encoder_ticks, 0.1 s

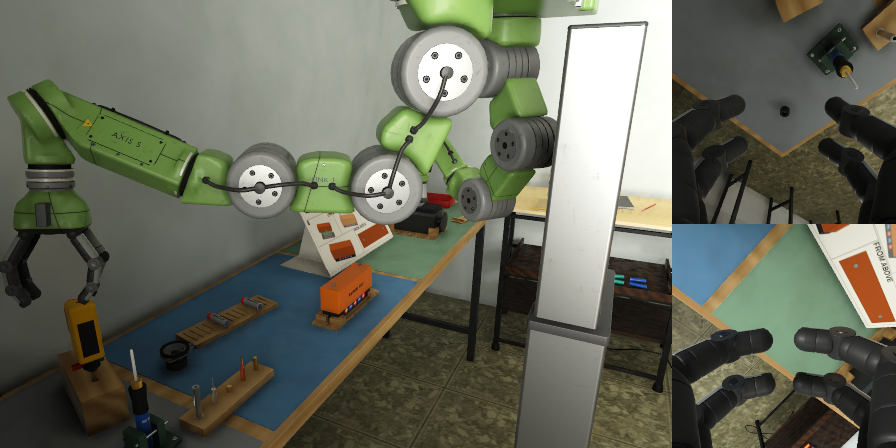R joints 39 -34 61 97 48 -132 50, 366 -429 218, 25 -20 -95, 71 -62 32, 14, tips 18 -15 131, 18 15 131, -18 14 130, -18 -15 130. L joints 31 25 56 34 50 -147 68, 526 512 296, -5 15 -99, -73 -67 -7, 59, tips 19 38 147, 18 -37 147, -18 -38 146, -18 37 146. Torso joints 788. Base. Camera -148 871 599, 48 -82 -30, -87 -50 -2
2494,1656,2740,3151,2597,549,2620,14,18,-15,131,18,15,131,-18,14,130,-18,-15,130,2402,2328,2690,2435,2617,371,2817,59,19,38,147,18,-37,147,-18,-38,146,-18,37,146,788,0,0,2048

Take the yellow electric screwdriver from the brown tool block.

2507,1643,2715,3188,2578,578,2574,14,18,-14,131,18,15,131,-18,14,130,-18,-14,130,2363,2345,2632,2485,2596,393,2648,59,19,38,147,18,-37,147,-18,-37,146,-18,38,146,788,0,0,2048
